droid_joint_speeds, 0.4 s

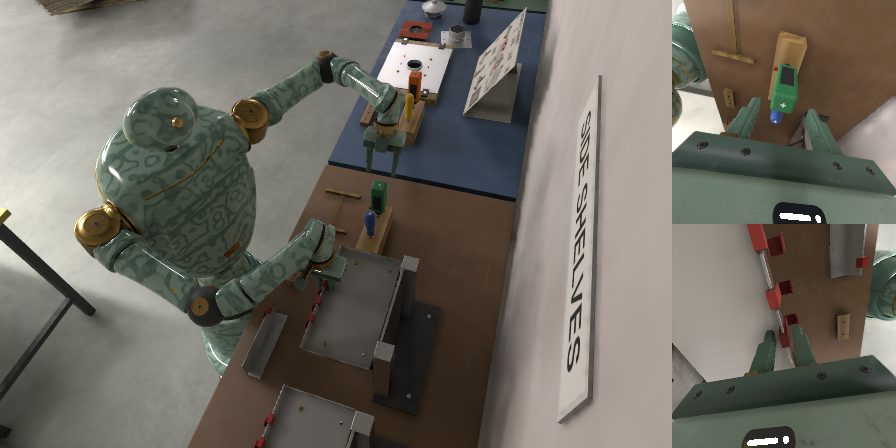R joints 83 -2 -67 75 120 -138 12, 491 50 221, 0 0 -100, -94 -35 0, 24. L joints 72 91 -56 110 140 -104 -17, 392 427 268, 10 -29 -95, 94 35 -1, 64. Torso joints 322. Base. Camera 953 -345 1273, -43 43 -80, 77 63 -7

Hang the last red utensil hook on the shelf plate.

[0.10, 0.02, -0.03, 0.02, 0.13, -0.02, 0.06, 0.74, 0.00, 0.00, 0.00, 0.00, 0.00, 0.00, 0.00, 0.42, 0.000, 0.000, 0.000, 0.000]
